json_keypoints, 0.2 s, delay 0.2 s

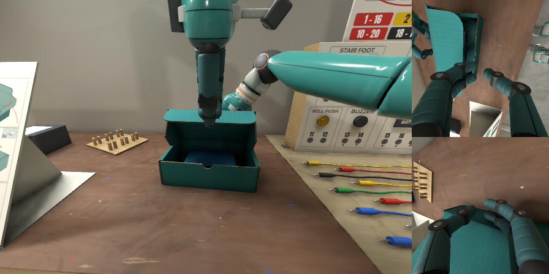R 638 -23 908, 25 51 -82, -3 -84 -54, 12, tips 0 -15 145, 12 14 147, -12 14 147. L 427 -6 1030, 25 -2 -97, -97 5 -25, 10, tips 0 14 146, 12 -14 147, -12 -14 147. Base. Head 0 22. Camera 200 0 1082, 93 0 -37, 0 -100 0
{"right": {"points": [607.8, -85.0, 1006.8, 638.0, -9.9, 916.8, 637.1, -36.9, 899.6], "thumb": [0.0, -15.2, 145.2], "index": [11.5, 14.1, 146.6], "middle": [-11.5, 13.7, 147.1]}, "left": {"points": [397.5, -3.9, 1146.7, 412.4, -5.2, 1026.6, 441.8, -6.5, 1034.1], "thumb": [0.0, 13.9, 145.6], "index": [11.5, -13.6, 147.0], "middle": [-11.5, -13.6, 146.8]}, "base": [0.0, 0.0, 0.000], "head": [0.001, 0.383]}

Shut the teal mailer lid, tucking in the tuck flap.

{"right": {"points": [608.4, -84.7, 1005.6, 638.4, -9.6, 915.5, 637.4, -36.4, 898.5], "thumb": [0.0, -14.7, 145.2], "index": [11.5, 13.7, 146.0], "middle": [-11.5, 13.7, 146.1]}, "left": {"points": [446.8, -3.9, 1173.7, 442.1, -3.6, 1050.1, 501.0, -8.0, 1062.5], "thumb": [0.0, 29.8, 145.1], "index": [11.5, -28.1, 146.9], "middle": [-11.5, -28.3, 146.6]}, "base": [0.0, 0.1, 0.000]}
